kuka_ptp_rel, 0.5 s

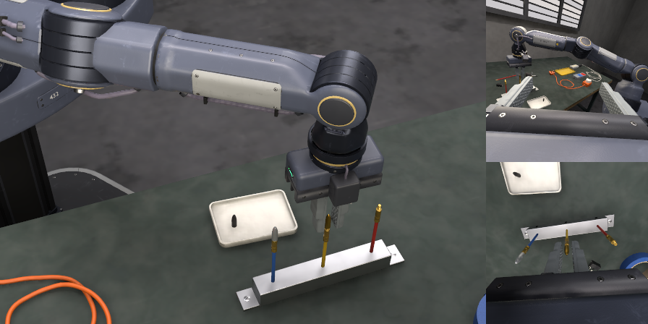R joints -5 81 41 20 121 -90 -122, 689 -88 128, 0 0 -100, 63 78 0, 15. L joints 63 23 37 99 48 90 65, 413 244 358, 14 -99 -7, -98 -15 14, 110. Torso joints 537. Camera 988 -715 944, -40 57 -72, 82 57 0

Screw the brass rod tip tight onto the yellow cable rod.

R: PTP_REL {A1 -0.16, A2 -0.10, A3 -1.55, A4 -0.22, A5 1.63, A6 0.15, A7 -29.56}
R: GRIP(0.2)
